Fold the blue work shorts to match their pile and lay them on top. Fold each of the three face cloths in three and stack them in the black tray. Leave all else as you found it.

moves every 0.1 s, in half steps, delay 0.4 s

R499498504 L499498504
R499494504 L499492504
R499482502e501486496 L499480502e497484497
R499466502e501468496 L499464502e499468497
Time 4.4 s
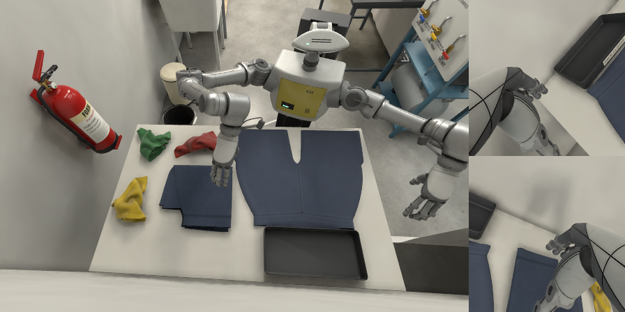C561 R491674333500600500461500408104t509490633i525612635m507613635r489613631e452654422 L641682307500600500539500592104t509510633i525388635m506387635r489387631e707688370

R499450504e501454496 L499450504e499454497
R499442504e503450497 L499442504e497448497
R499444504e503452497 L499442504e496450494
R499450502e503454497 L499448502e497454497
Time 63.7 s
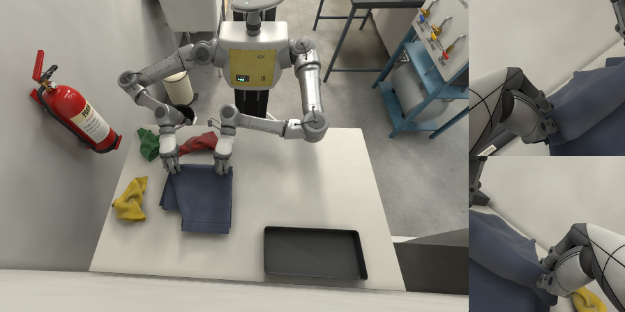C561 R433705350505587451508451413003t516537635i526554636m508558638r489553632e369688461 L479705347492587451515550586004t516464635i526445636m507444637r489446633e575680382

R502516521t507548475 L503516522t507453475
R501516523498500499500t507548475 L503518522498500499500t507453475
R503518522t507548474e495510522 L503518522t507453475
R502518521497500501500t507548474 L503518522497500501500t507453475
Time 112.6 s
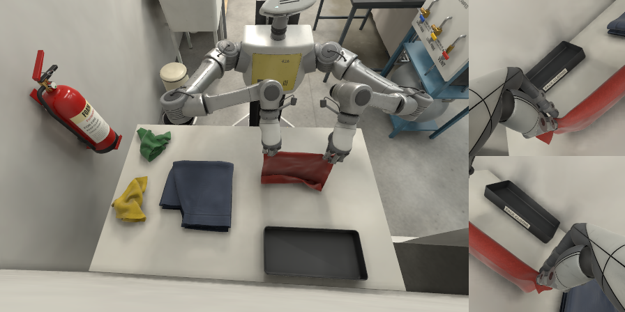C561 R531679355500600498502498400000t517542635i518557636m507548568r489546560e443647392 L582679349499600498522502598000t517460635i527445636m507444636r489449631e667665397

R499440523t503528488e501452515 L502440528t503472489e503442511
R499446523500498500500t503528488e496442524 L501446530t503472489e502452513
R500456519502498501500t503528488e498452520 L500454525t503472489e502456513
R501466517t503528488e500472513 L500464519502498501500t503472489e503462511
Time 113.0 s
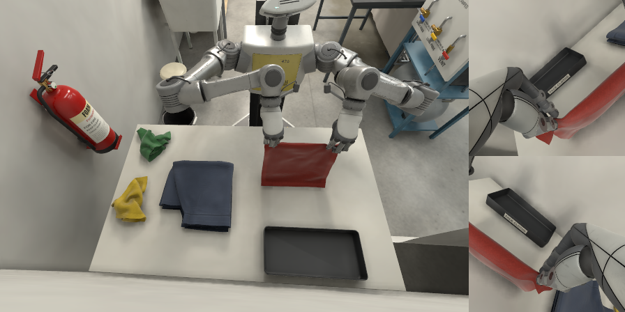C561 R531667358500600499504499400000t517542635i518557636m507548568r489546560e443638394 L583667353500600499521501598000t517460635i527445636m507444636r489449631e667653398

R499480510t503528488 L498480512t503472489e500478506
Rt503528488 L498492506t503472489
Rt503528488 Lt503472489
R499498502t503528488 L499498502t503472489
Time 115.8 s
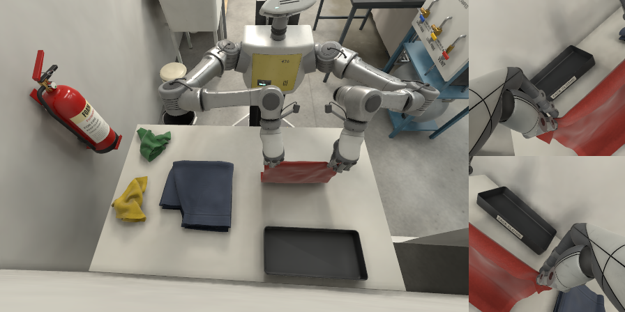C561 R530676337499600501506501400000t517542635i518557636m507548568r489546560e445644391 L582676334500600501520499598000t517460635i527445636m507444636r489449631e662659393

R495534456t503528488 L497532457t503472489
R496534459t503528488 L496534459t503472489
R496534461t503528488 L496536461t503472489
R495536463t503528488 L495536463t503472489
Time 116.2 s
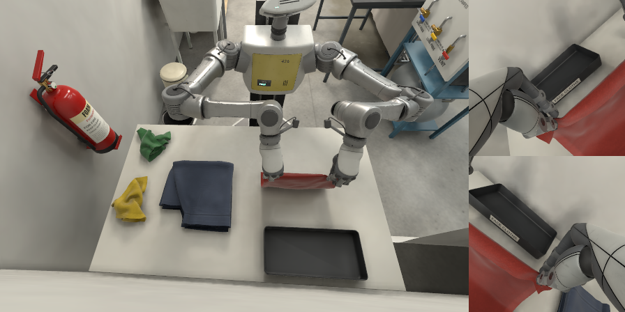C561 R529683327499600501506501400000t517542635i518557636m507548568r489546560e447649389 L581683324500600501520499598000t517460635i527445636m507444636r489449631e659663391

R495538463t503528488 L495536463t503472489
R497538463t503528488 L497538463t503472489
R497540463t503528488 L497542463t503472489e482522490
R496544465t503528488e515526492 L496542465t503472489e482520490
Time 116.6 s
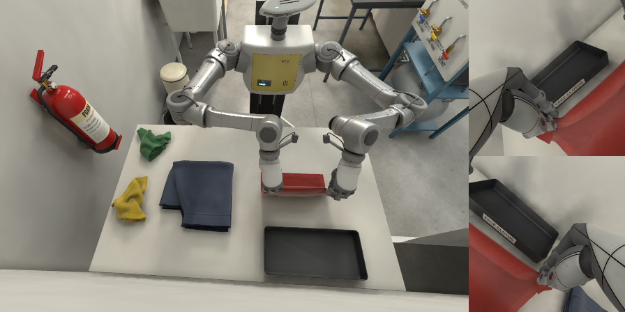C561 R528690318499600501506501400000t517542635i518557636m507548568r489546560e450654387 L580690315500600501520499598000t517460635i527445636m507444636r489449631e655667388

R496542467t503528488 L496540467t503472489
R496538472t503528488 L497538470t503472489
R497534476t503528488 L497534476t503472489
R497528482t503528488 L497528482t503472489
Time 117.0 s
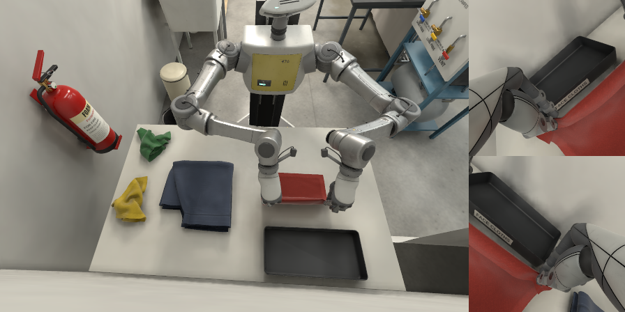C561 R528699310499600501506501400000t517542635i518557636m507548568r489546560e453659386 L580699307500600501520499598000t517460635i527445636m507444636r489449631e652671386

R499516489t503528488 L499516489t503472489
R499506497t503528488 L499506497t503472489
Rt503528488 L499500502498500499500t503472489
Rt503528488 Lt503472489
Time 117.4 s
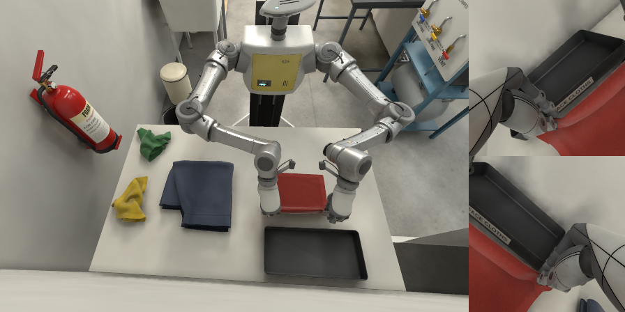C561 R527706304499600501506501400000t517542635i518557636m507548568r489546560e455662385 L579706301500600501520499598000t517460635i527445636m507444636r489449631e649675385

Rt503528488 Lt503472489
R499498504501500498500t503528488 L499498504502500501500t503472489
R499500504505500497500t503528488 L498498506506500500500t503472489
R499500508511500499500t503528488 L498498508511500499500t503472489
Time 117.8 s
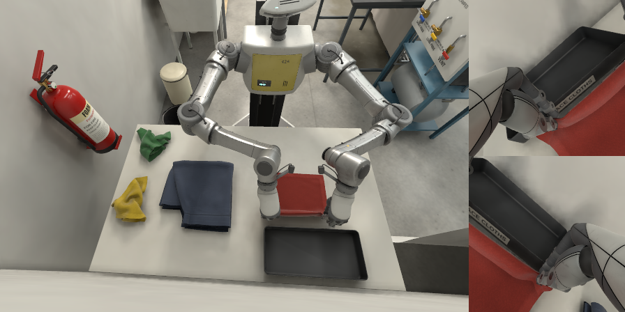C561 R527708303499600500506500400000t517542635i518557636m507548568r489546560e456664385 L579709299500600500520500598000t517460635i527445636m507444636r489449631e649676385

R501502511517500499500t503528488 L499502510515500499500t503472489
R500504513521500498500t503528488 L500506513520500498500t503472489
R500508515523500499500t503528488 L501506515524500497500t503472489
R499510516523500499500t503528488 L499508516524500497500t503472489
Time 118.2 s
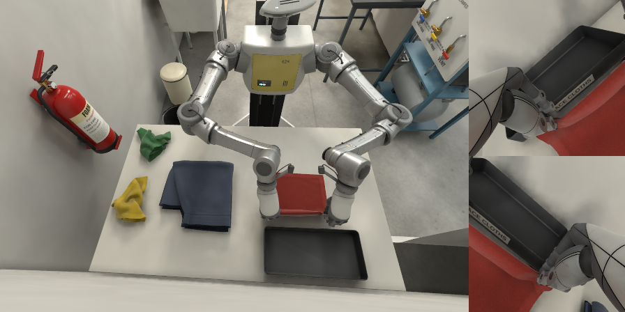C561 R528709303500600504506504400000t517542635i518557636m507548568r489546560e456664384 L579709300500600504520496598000t517460635i527445636m507444636r489449631e648675384

R500512519523500499500t503528488 L498510518526500498500t503472489
R500514521526500498500t503528488 L500514521526500498500t503472489
R501516523526500498500t503528488 L501514523525500500500t503472489
R500518525523500499500t503528488 L501520523523500499500t503472489
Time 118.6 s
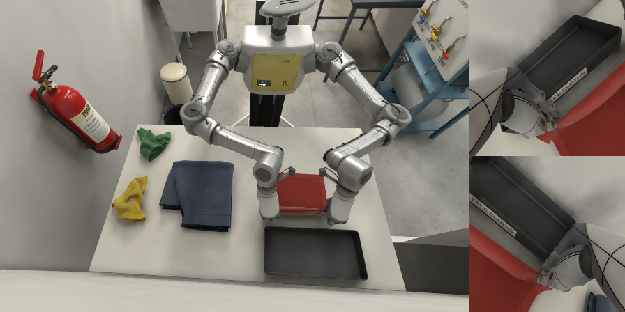C561 R528711306501598519506519402000t517542636i518557636m507548568r489546560e460663383 L580711303501598519520481596000t517460635i527445636m507444636r489449631e645673382

R500520525521500500500t503528488 L501522523520500498500t503472489
R499522523517500499500t503528488e514508496 L501522523516500497500t503472489
R500524521513500498500t503528489e509510497 L502522521513500498500t503472489
R501520517509500499500t503528489 L501520517511500499500t503472489
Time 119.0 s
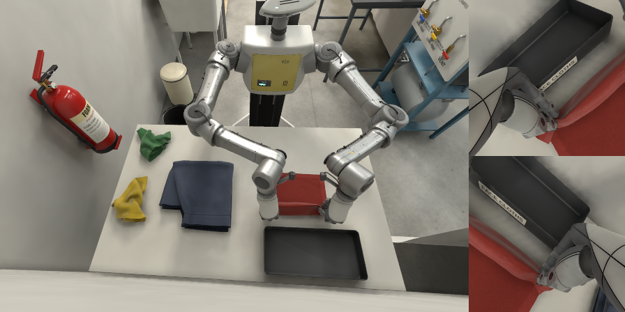C561 R528714311502593536506536407000t517542636i518557636m507548568r489546560e463664382 L580714308502593536520464591000t517460635i527445636m507444636r489449631e641673381

R500518513506500500500t503528488 L500518515t503472489
R499510510t503528488 L499510510t503472489
Rt503528488 L498502506500500500500t503472489
Rt503528488 Lt503472489
